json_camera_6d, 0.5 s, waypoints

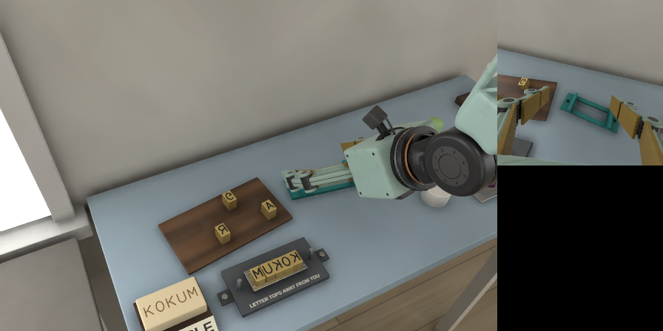R 138 -4 869, -42 3 91, 83 -38 40, 135. Camera 717, 3 -68 -73
{"arm": {"position": [0.138, -0.004, 0.869], "rotation": [-0.360, -0.923, -0.137, 0.834, -0.384, 0.397], "gripper": 0.135}}

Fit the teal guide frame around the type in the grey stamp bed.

{"arm": {"position": [0.156, -0.024, 0.907], "rotation": [-0.184, -0.978, -0.095, 0.954, -0.201, 0.224], "gripper": 0.135}}
